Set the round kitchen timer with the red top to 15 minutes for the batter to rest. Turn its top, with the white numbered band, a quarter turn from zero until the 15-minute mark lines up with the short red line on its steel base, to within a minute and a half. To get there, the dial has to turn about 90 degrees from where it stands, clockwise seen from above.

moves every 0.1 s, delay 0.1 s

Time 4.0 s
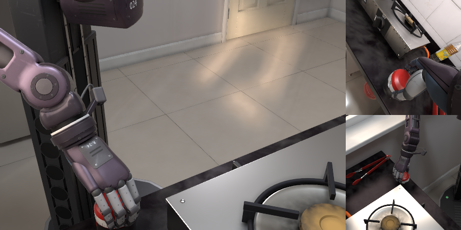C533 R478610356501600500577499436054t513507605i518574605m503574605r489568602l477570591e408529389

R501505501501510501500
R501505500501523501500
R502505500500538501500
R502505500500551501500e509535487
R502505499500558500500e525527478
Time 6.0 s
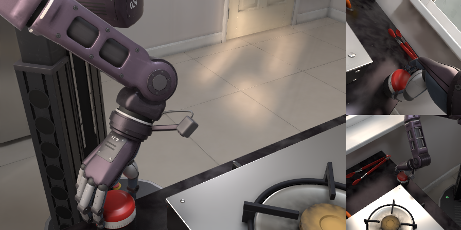C533 R479610355500600499434500425054t512506605i518573605m503574605r489568602l477570591e443523374

hold
Rt504537492i499480498m500489499
Rt502518499i499491500m500495500r501498500
R501503501t500499500i500501500m500501500r500501500e504499500
R501502501t500498500i500503500m500503500r500503500l500503500e505496501
R501501501t500496499i500505500m500505500r500505500l500505500e507494501
R501499501t500487499i500512500m500512500r500512500l500514496e506494501
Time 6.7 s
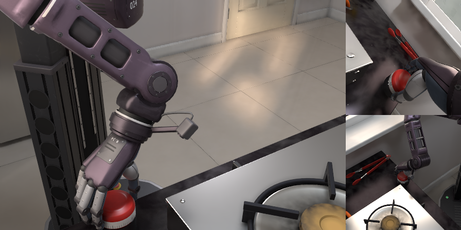C533 R479611355501600500433500425061t512503604i518576605m503577605r489570602l477573591e444522374

R500496502t501482497i500513499m500513500r500518500l500516494e506492502
R500493502t501488498r500514500e505490503
R500488501t501497499e506482506
R500474501r500504500e510466513
R500459501e515448524
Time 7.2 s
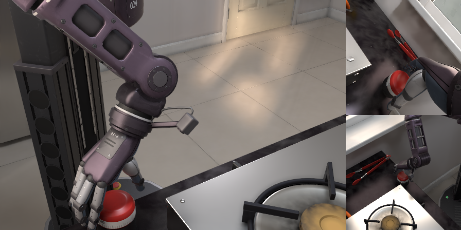C533 R479606355501600500433500425081t513489603i518589604m503589605r489588602l477588585e447514377

R501452502e512447528
R501457502e503461525
R501472501500501500500
hold
hold
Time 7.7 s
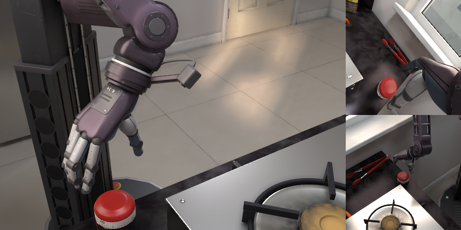C533 R479590355501600500433500426081t513489603i518589604m503589605r489590602l477588585e449498386

hold
hold
hold
R500499501
R499500501
hold
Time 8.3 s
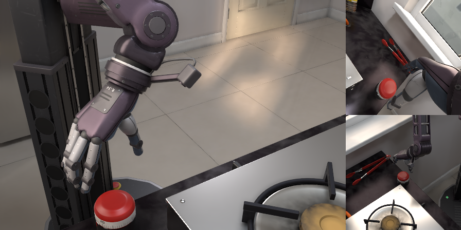C533 R479590355500600500433500426081t513489603i518589604m503589605r489590602l477588585e449498386

hold
hold
hold
hold
hold
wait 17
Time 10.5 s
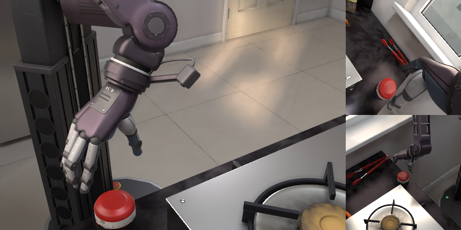C533 R479590355500600500433500426081t513489603i518589604m503589605r489590602l477588585e449498386

hold
hold
hold
hold
hold
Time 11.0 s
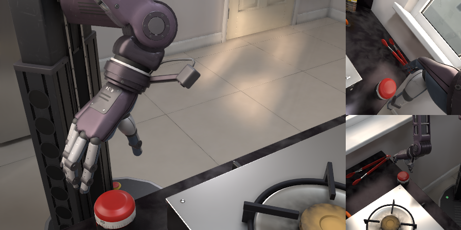C533 R479590355500600500433500426081t513489603i518589604m503589605r489590602l477588585e449498386

hold
hold
hold
hold
hold
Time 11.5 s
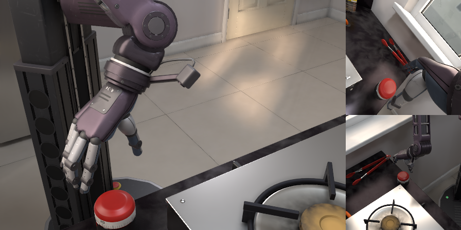C533 R479590355500600500433500426081t513489603i518589604m503589605r489590602l477588585e449498386

hold
hold
hold
hold
hold
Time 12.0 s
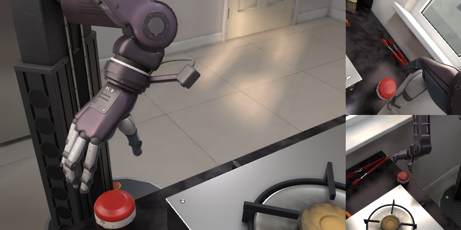C533 R479590355500600500433500426081t513489603i518589604m503589605r489590602l477588585e449498386

hold
hold
hold
hold
hold
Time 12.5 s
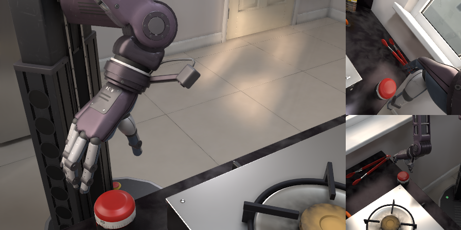C533 R479590355500600500433500426081t513489603i518589604m503589605r489590602l477588585e449498386

done
